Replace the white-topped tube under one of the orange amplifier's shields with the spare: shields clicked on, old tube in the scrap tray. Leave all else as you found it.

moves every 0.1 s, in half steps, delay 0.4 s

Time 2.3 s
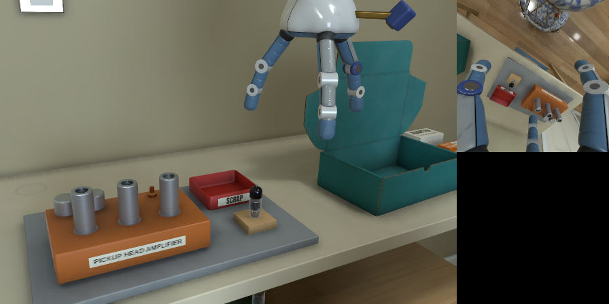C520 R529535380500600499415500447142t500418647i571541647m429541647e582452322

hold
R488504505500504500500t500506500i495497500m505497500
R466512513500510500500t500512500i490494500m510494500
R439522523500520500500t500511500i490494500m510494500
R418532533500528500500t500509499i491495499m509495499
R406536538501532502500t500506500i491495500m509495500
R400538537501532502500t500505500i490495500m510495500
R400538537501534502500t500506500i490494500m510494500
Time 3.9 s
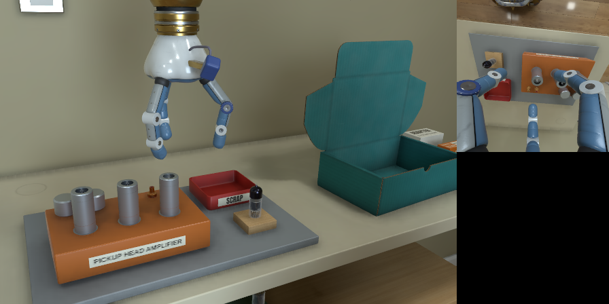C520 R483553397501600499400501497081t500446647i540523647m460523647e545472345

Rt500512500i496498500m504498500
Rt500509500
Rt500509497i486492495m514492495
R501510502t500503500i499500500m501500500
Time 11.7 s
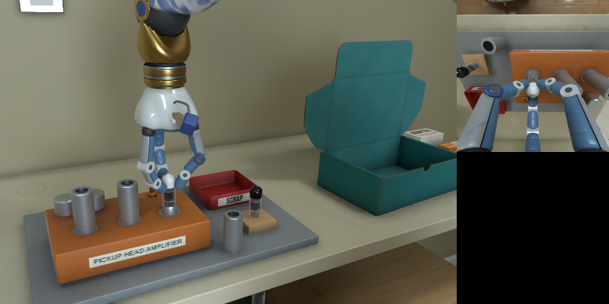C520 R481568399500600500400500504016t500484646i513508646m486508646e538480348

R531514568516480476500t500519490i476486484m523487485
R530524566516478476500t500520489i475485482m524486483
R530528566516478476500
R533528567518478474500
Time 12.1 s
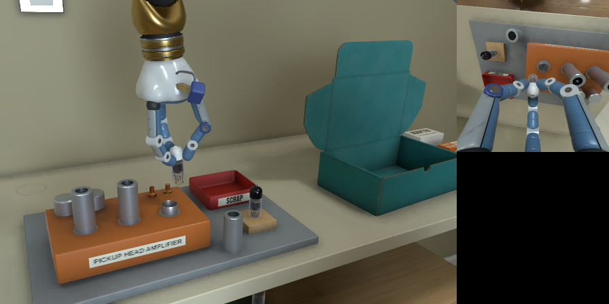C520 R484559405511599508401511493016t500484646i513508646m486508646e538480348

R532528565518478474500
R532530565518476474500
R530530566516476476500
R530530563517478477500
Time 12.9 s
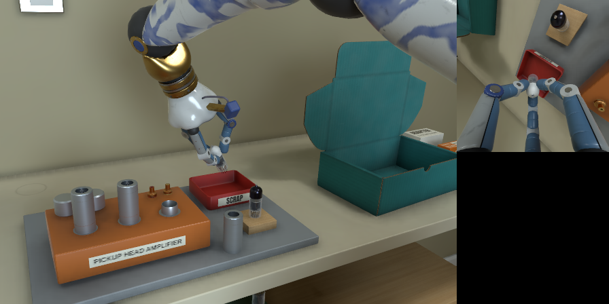C520 R498570435537585537418549470015t500484646i513508646m486508646e530494355

Rt500514493i482489489m517490490
hold
R500502500
R500510500
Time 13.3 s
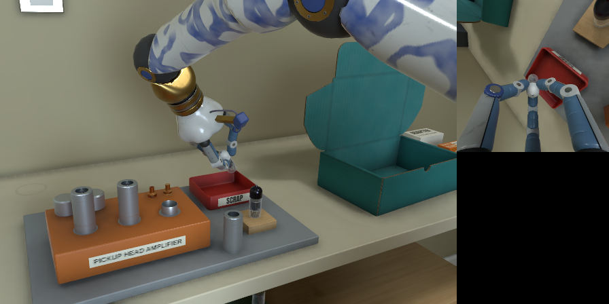C520 R501575442541579546425558467015t500484646i513508646m486508646e528499356

R501520502
R501530502
R502532499
R502526499
R500518500t500511495i487492493m513492493
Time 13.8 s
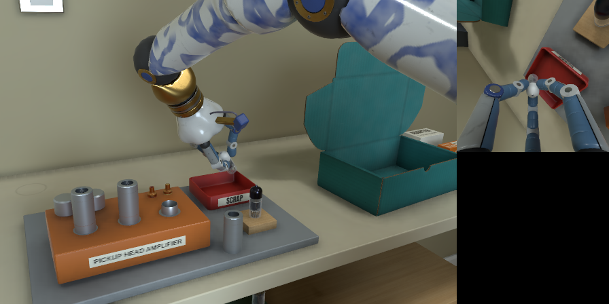C520 R501575442540579546425558467016t500484646i513508646m486508646e528499356

R500512500t500504499i495497498m505497498
R500506500t500499500i501500500m499500500
Ri501501500m499501500
R500500500t500498499i501501499m499501499
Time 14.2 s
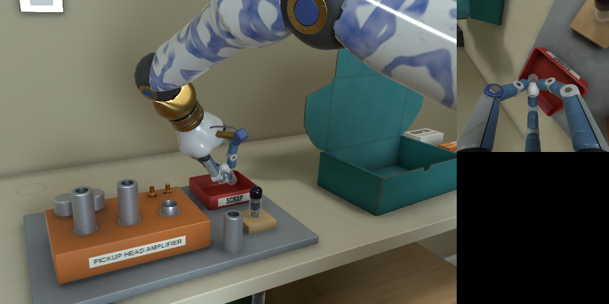C520 R501582442540579546425558467016t500484646i513508646m486508646e526502356

Rt500498499i501501499m498501499
Rt500494500i505503500m495503500
Rt500492500i508504500m493504500
Rt500494501m495503501
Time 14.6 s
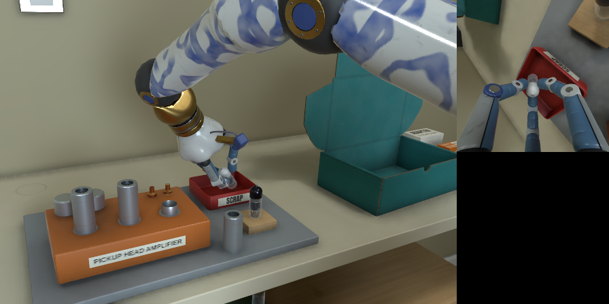C520 R501583442540579546425558467020t500482647i515509647m484509646e526503357

R502490499t500498501i502501501m498501501
R503472497498504504500
R507460489493510511500t500501500i499500500
R513458478487516519500
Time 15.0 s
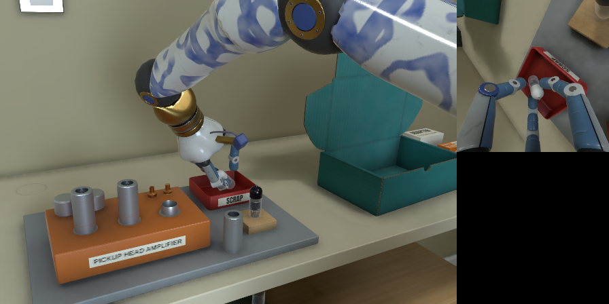C520 R501583442540579546425558467030t500476646i519511646m480511646e526503357

R520464468485522523500
R524472461484524524500
R526478457481524524500
R528480458481524524500
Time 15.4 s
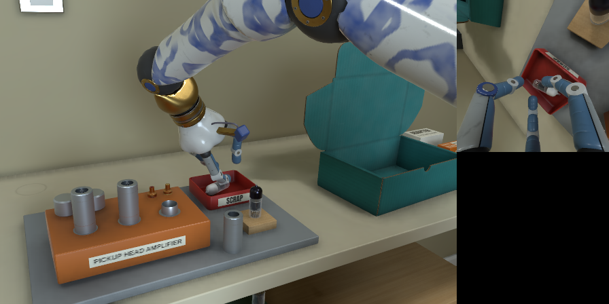C520 R502578441539581543422554468035t500474647i522512647m478513647e528499357

R526482457482524526500
R526484454482524526500e543452489
R528484455482524526500e545454488
R528484455481522527500
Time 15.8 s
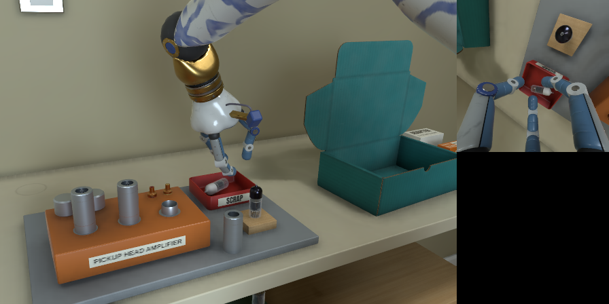C520 R506572432530591528410536477035t500475647i522513646m478513647e537487356

R527486458481522524500
R523494462484520521500
R515502471489514515500
R508502488492506506500
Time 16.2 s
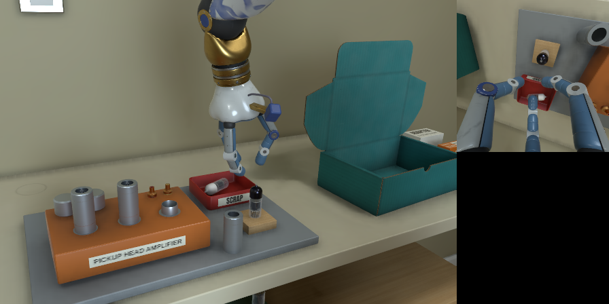C520 R511569422515598513402516490035t500475647i522513646m478513647e546476354

hold
hold
R500500500500500500500
R500508500
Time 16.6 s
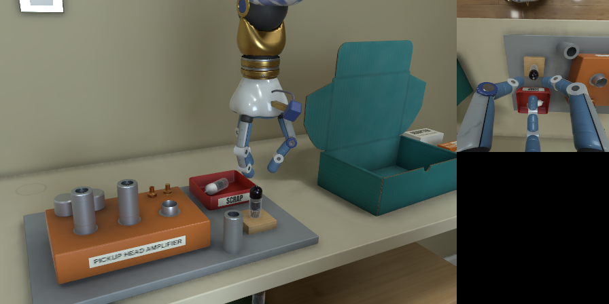C520 R515568414501600502400501503035t500475647i522513646m478513647e555469352

R500524500
R500538500t500505500i496498500m505497500
R500544500
R500540500t500505500i496498500m505497500
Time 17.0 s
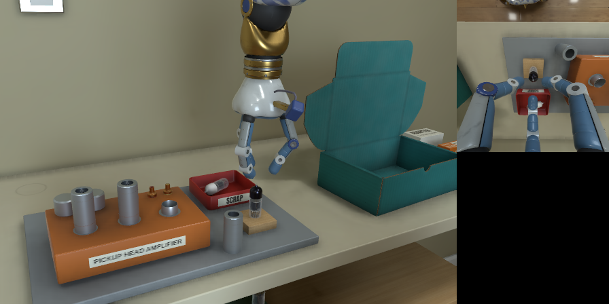C520 R516568414500600500400500504035t500475647i522513646m478513647e555469352

R500530500t500505500i496497500m505497500
R500520500t500505500i496497500m505497500
R500510500t500505500i496497500m505497500
R500504500t500501499i499499499m502499499
